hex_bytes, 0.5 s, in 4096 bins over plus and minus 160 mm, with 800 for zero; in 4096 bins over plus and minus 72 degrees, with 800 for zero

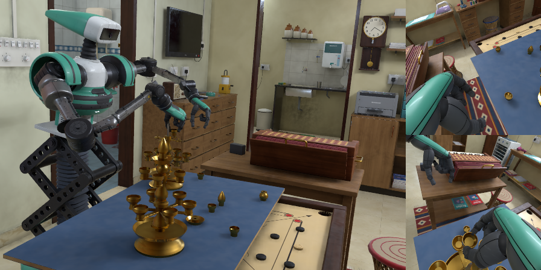R -104 316 1670, -11 92 37, 94 -2 33, 13, tips 16 29 124, 15 68 125, 7 45 63, -10 43 56, -22 41 51. L 0 328 1885, -13 93 -34, -93 1 37, 28, tips 15 -17 124, 15 -77 125, 6 -43 74, -10 -40 66, -21 -39 59. Base. Camera 581, 1 20 98, 100 -6 0

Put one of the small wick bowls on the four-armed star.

7F07FD829800800800FFF800800800800800800800800800800800800800800800800800800800800800B39800800800800800800800800800800800800800800800800800800
